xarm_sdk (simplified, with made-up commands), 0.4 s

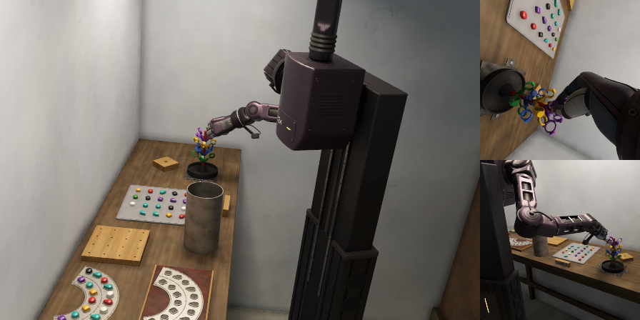R 151 -544 1013, 24 -74 -63, 93 37 -8, 0, tips 12 31 105, 14 43 105, 5 37 58, -8 35 51, -18 34 46. Base. Camera 683 1199 1740, -32 -86 -41, -95 31 10
arm.set_servo_cartesian([151.2, -544.1, 1013.1, -173.2, 50.9, 116.9])
arm.set_gripper_position(0)
arm.move_thumb(12.1, 31.4, 104.7)
arm.move_index(14.0, 43.2, 105.2)
arm.move_middle(5.2, 36.7, 57.5)
arm.move_ring(-8.3, 34.6, 51.2)
arm.move_little(-18.1, 33.8, 46.2)
base.move(0.0, 0.0, 0.0)

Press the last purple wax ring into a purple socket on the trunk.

arm.set_servo_cartesian([151.4, -544.9, 1012.5, -173.1, 50.8, 116.9])
arm.set_gripper_position(82)
arm.move_thumb(12.1, 25.4, 104.7)
arm.move_index(12.7, 56.9, 104.9)
arm.move_middle(5.2, 36.7, 59.5)
arm.move_ring(-8.3, 33.6, 54.3)
arm.move_little(-18.1, 32.7, 48.2)
base.move(-0.2, -0.1, 0.0)
